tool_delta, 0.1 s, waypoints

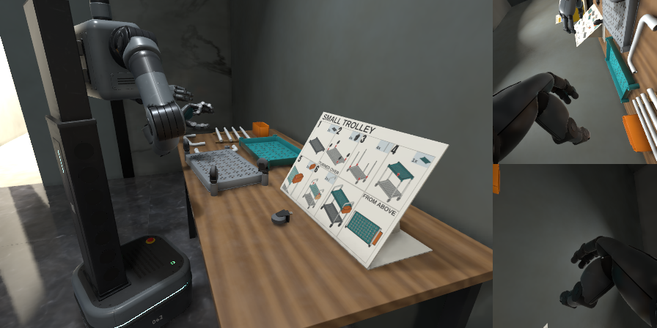R -154 201 1086, 99 7 -13, 14 -67 73, 59, tips 17 9 123, 27 84 125, 6 85 125, -13 40 67. L -311 168 1461, 86 31 40, -49 28 82, 61, tips 17 -8 123, 27 -85 125, 6 -86 125, -13 -40 66. Base. Camera 413, 0 35 94, 100 0 0

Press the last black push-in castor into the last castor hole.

R476506531510499516499t499501501i500500500m500499500r500500499 L500500500499501501501t500499500i500501500m500501500r500500500 B500500500
